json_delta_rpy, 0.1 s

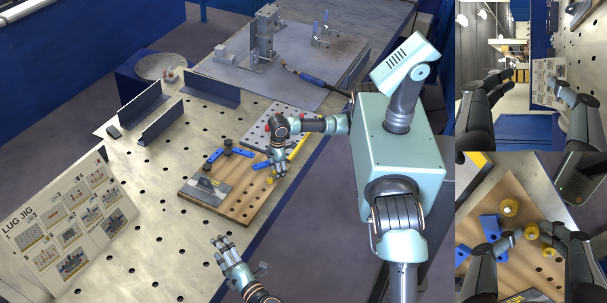R 347 -356 28, 0 0 -100, -49 87 0, 29, tips 0 -24 146, 12 22 146, -12 23 146. L 501 200 256, 65 -76 2, 5 2 -100, 55, tips 0 37 145, 12 -35 146, -12 -35 146. Base. Camera 364 915 1283, 10 -73 -67, -99 -11 -3

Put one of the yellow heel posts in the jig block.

{"right": {"grip": 0.19, "thumb": {"thumb_x": 0.0, "thumb_y": 4.0, "thumb_z": 0.0}, "index": {"index_x": 0.0, "index_y": -4.1, "index_z": 1.1}, "middle": {"middle_x": 0.0, "middle_y": -3.8, "middle_z": 1.0}}}
